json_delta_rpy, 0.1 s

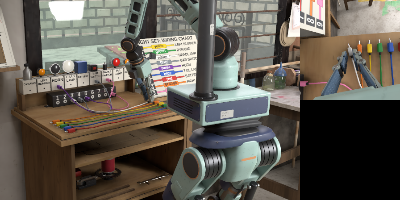R 497 29 47, 16 -39 -91, -93 -37 -1, 19. Camera -1146 883 530, 85 -45 -26, -46 -89 1

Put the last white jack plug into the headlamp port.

{"arm": {"grip": 0.00}}
